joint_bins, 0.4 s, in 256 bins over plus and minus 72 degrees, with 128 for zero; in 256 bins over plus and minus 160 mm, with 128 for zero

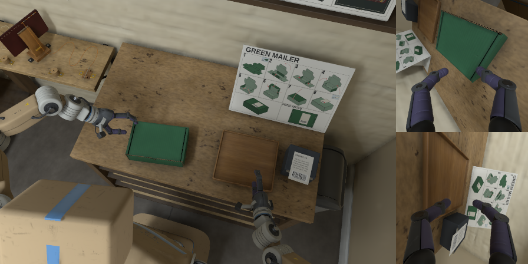R joints 41 76 -103 123 37 -26 59, 400 -331 971, 84 25 -48, 47 12 88, 43, tips 0 -31 146, 0 29 147. L joints 65 48 -70 95 -56 4 73, 455 177 1002, 22 -62 -75, -47 61 -64, 55, tips 0 36 146, 0 -35 147. Torso joints 606. Base. Camera 62 -215 2073, 38 11 -92, 28 -96 0

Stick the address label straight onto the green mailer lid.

111 127 129 83 155 167 156 87 128 128 128 128 128 128 128 128 128 128 128 128 128 110 128 128 128 128 128 128 128 128 128 128
